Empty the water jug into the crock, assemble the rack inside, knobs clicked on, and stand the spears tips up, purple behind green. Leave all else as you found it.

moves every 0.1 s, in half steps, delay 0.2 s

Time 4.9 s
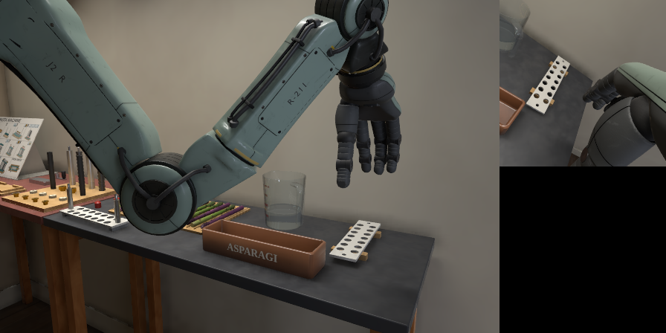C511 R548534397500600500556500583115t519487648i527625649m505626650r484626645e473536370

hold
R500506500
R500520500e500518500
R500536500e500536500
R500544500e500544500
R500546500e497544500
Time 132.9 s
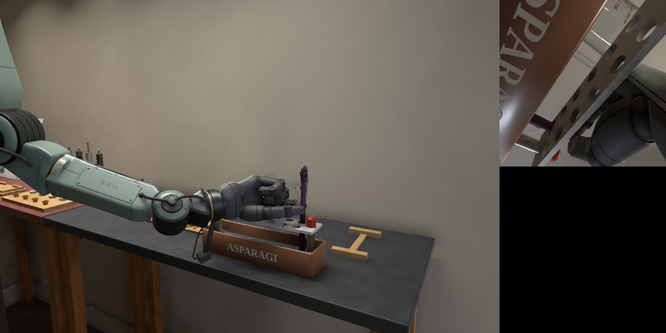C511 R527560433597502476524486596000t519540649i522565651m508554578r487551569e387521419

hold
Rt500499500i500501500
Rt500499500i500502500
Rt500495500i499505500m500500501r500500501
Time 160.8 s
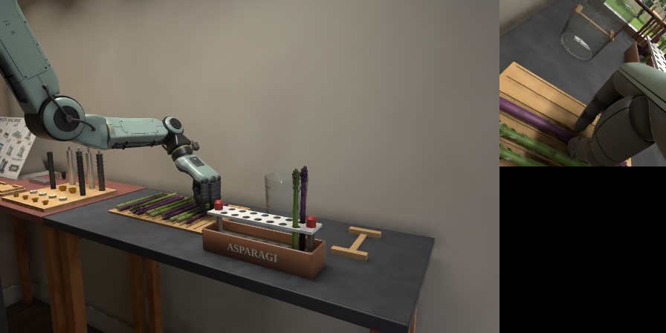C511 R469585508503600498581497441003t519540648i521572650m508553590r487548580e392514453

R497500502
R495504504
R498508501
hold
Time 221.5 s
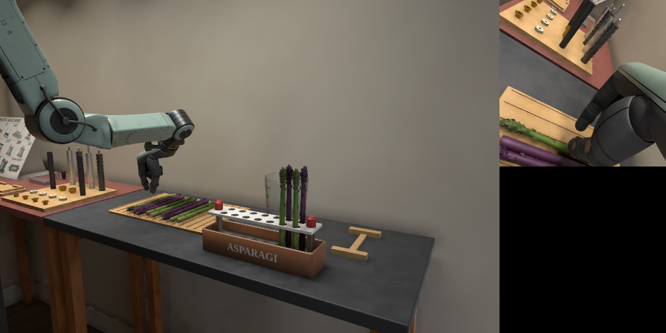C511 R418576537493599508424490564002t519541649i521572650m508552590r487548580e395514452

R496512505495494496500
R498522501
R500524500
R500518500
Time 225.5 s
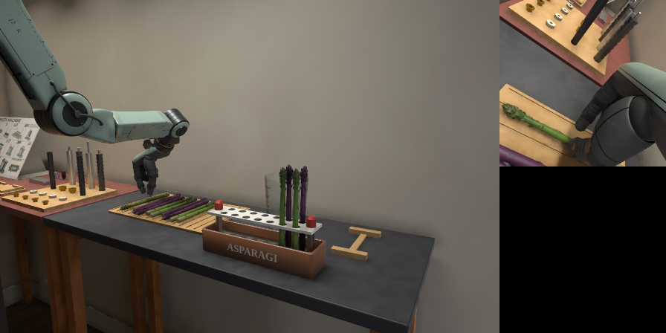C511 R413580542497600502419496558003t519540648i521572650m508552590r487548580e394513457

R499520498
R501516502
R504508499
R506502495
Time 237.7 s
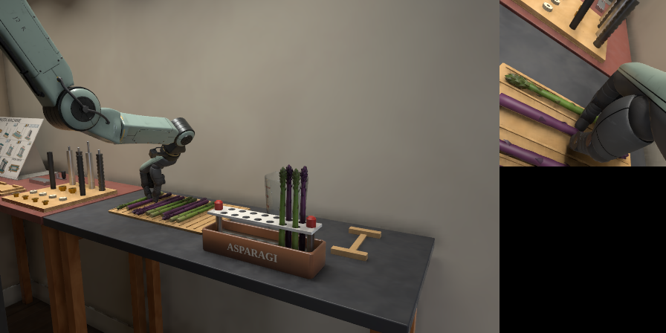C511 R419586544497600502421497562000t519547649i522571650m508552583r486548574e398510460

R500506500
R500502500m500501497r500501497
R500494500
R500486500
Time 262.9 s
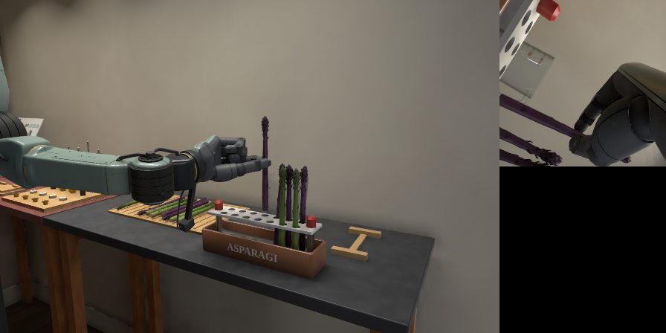C511 R508538442596500528472486595000t519544649i522569650m508554578r486551569e380522417

R500516497
R500522500499498498500
R498516501
hold
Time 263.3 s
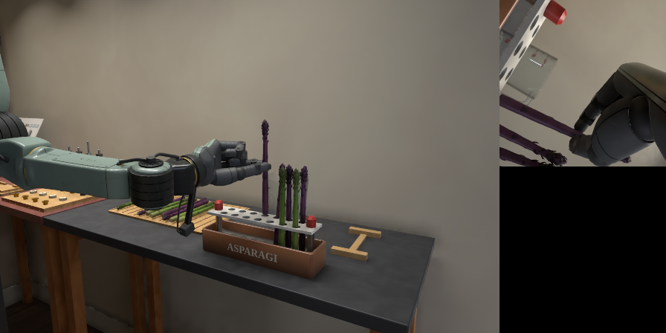C511 R508541442596500529472486595000t519544649i522569650m508554578r486551569e381522416

hold
hold
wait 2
R502502499
hold
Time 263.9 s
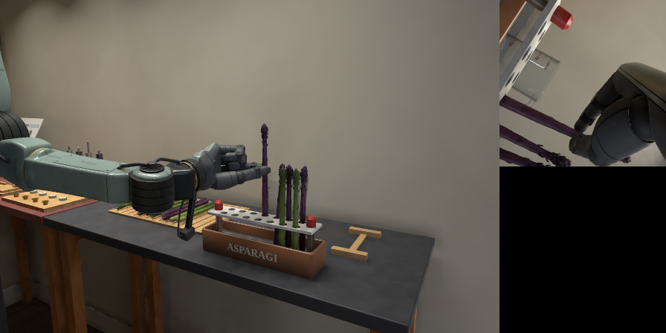C511 R508542442596500529471486595000t519544649i522569650m508554578r486551569e381522416

R499500498
hold
hold
R500514500
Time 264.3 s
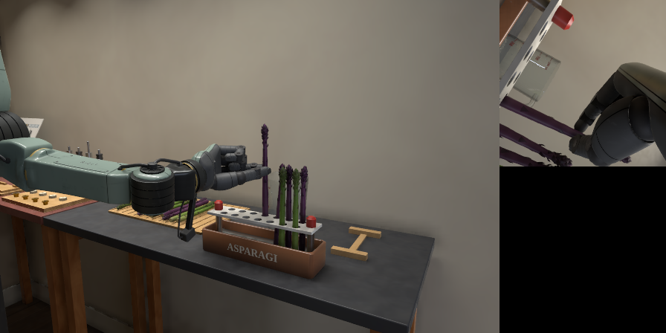C511 R508542442596500529471486595000t519544649i522569650m508554578r486551569e381522416

R500530500
R500544500
R501552502
R501552502
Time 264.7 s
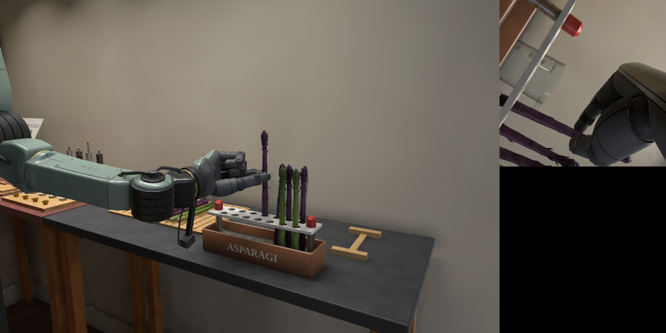C511 R508548442596500529471486595000t519544649i522569650m508554578r486551569e383522416

R500548500
R499540498
R502532499
R500524500500502503500
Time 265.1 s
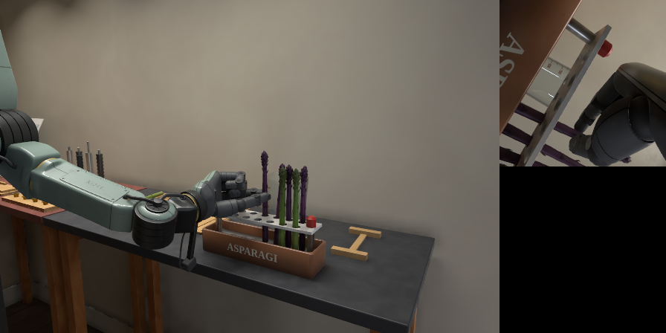C511 R508559442596499529471486595000t519544649i522569650m508554578r486551569e387521415

R500518500
R500512500
hold
hold
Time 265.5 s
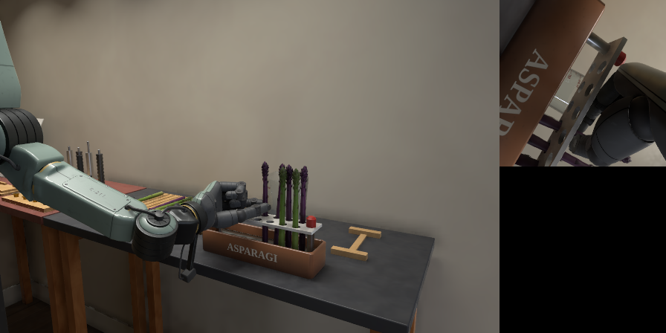C511 R508563442596500528472486595000t519544649i522569650m508554578r486551569e389521414

hold
Rt501504499i501497499
Rt501500500i500499500
Rt500499500i500501500
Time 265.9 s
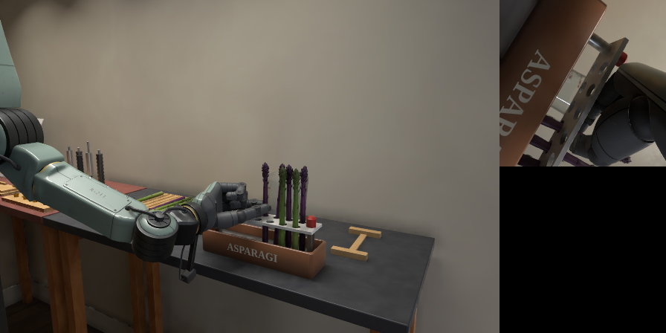C511 R508563442596500528472486595000t519544649i522569650m508554578r486551569e389521414

Rt500499500
Rt500499500i500501500
Rt500499500i500501500
Rt500495500i499505500m500500501r500500501
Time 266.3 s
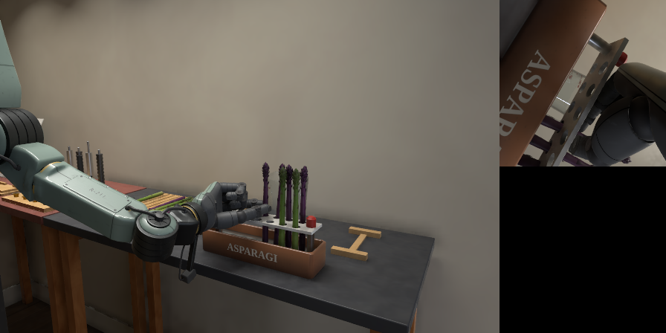C511 R508563442596500528472486595001t519542649i522571650m508554578r486551569e389521414

Rm500499505r500499505
Rt501496500m500500505r500499506
Rm500502505r500499506
Rm500501504r500499505
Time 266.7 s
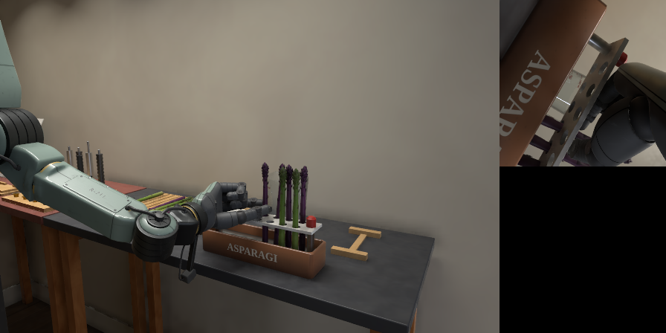C511 R508563442596500528472486595008t519537649i521575650m508553582r486550574e389521414

Rr500499504
R490500497m499500502
R474500492m500500502
R460498490500498500500t500501500i500498500m500498503
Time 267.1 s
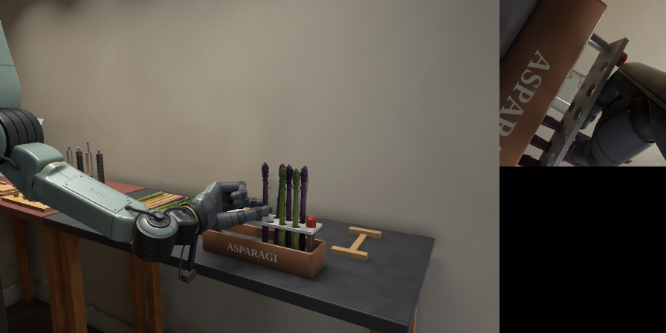C511 R507563441596500528472486595009t519537649i521576650m508554586r486548579e388521414

R454494489498496504500t501505499i501495499m500498502r500500499
R461488492494494509500t500502500i500498500m500499502r500500501
R471478502490490517500t500502500i500498500r500500501
R479472516487486522500t500504499i501495499m500500498r500500499
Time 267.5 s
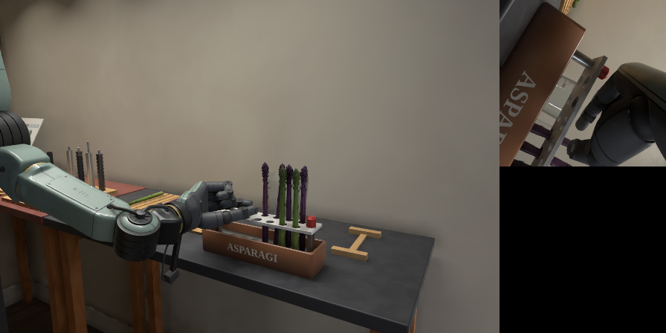C511 R498562439595505531470487595003t520540648i521572650m508552589r486548579e380522416

R484470529485484526500t499500500i500499500m499500500r501500500
R486474541482484529500t499500500i500501500m500500501
R486478548480484527500t500499501m500500501r500500501
R484486555480484527500
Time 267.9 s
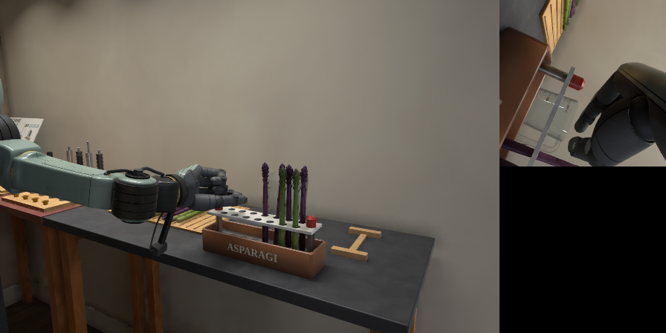C511 R494557445588527539462492592002t519541648i521571650m508552589r487548579e376523418

R483496560482484529500
R484502565482484529500
R483506568480484527500
R480510570480484527500
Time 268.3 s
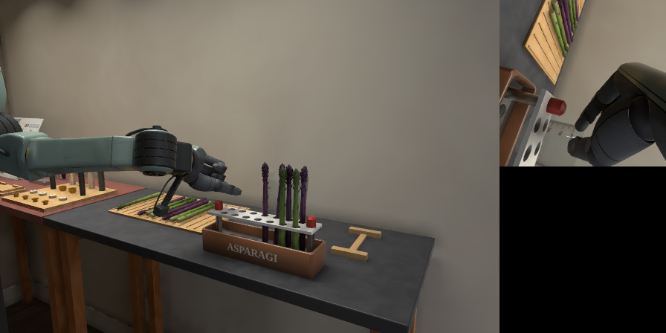C511 R490556459575551542453497588002t520540649i521572650m508552590r487548580e378523418

R477510572480484527500
R475514574480484527500
R475516574480484527500
R474516572479484528500
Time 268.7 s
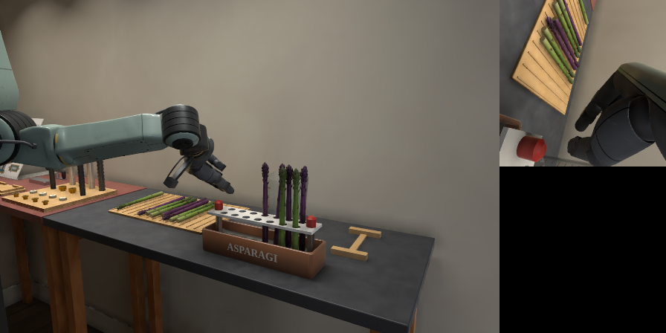C511 R484560475558571540443500582002t520540649i521572650m508552590r487548580e386522421

R474518572478484527500
R472518573478486527500
R471518572479486528500
R472520569478486527500
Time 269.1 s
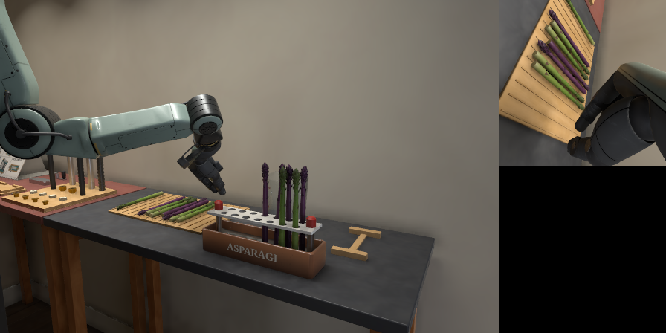C511 R477565490537587531435501576002t520540649i521572650m508552590r487548580e397519428

R472522566479486526500
R472524563479486526500
R475526556478486524500
R479526548480488523500
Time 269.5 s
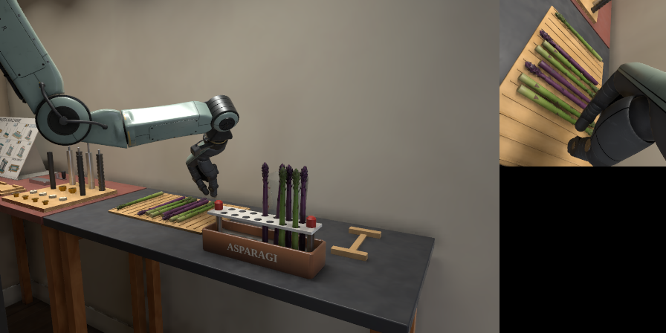C511 R470571505516597518427500568002t520540649i521572650m508552590r487548580e409512439

R482526536481490522500
R486522525485492516500
R491516514490494510500
R495510506494498505500
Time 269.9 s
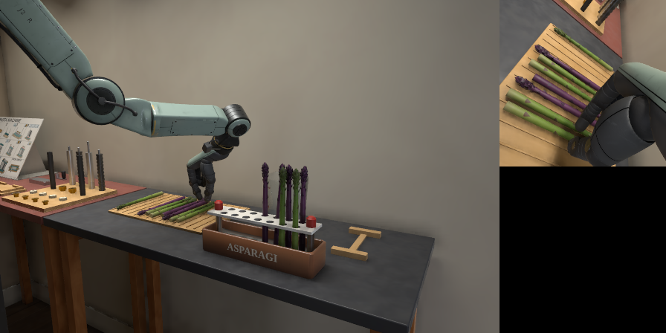C511 R465577513500600504422497562002t520540649i521572650m508552590r487548580e421503451

hold
hold
hold
R500500500
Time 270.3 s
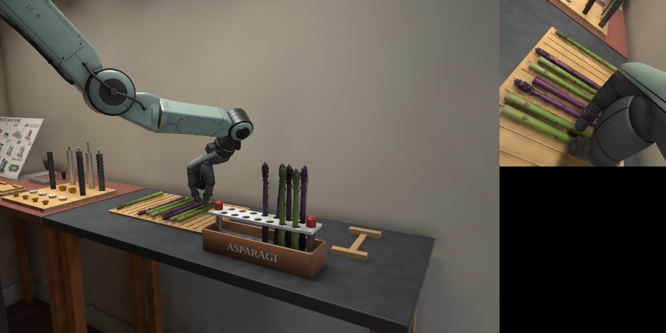C511 R465578513498600501421498561002t520540649i521572650m508552590r487548580e423501454

R501504502501500502500
R502512506
R504518509503500500500
R502522506
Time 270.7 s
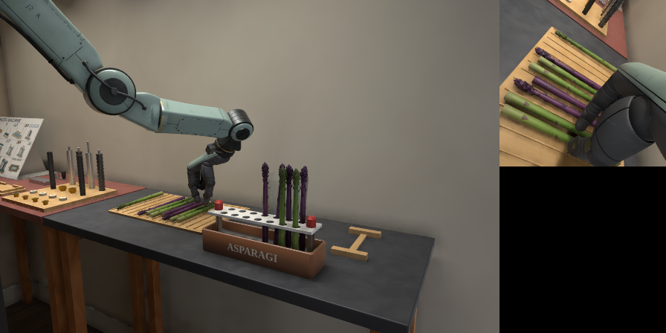C511 R465579514497600501421497561002t520540649i521572650m508552590r487548580e424499454

R502520503
R500516500
R497512500
R497508502
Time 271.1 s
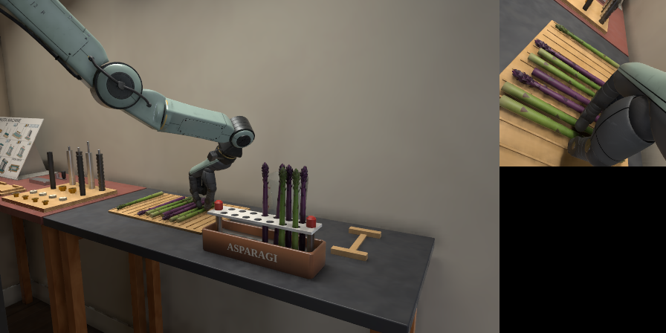C511 R465584515497600502421496561002t520540649i521572650m508552590r487548580e427497456

R500504503
R508502497
R508502494
R502500499
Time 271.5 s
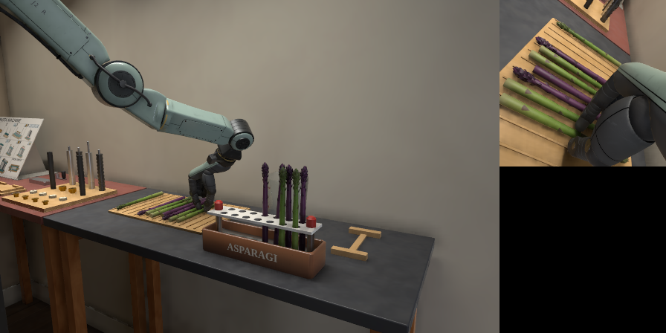C511 R465585515497600502421496561002t520540649i521572650m508552590r487548580e428496457

R494502502
R494506502
R497508500
hold
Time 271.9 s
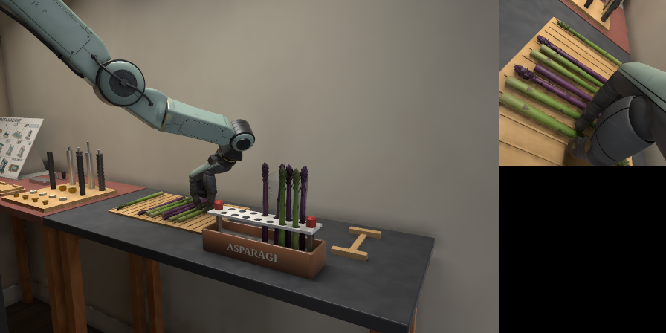C511 R465585515497600502421496561002t520540649i521572650m508552590r487548580e428496457

R500506500
Rt500502500i500499500
Rt499505500i500496500
R497506500t499505500
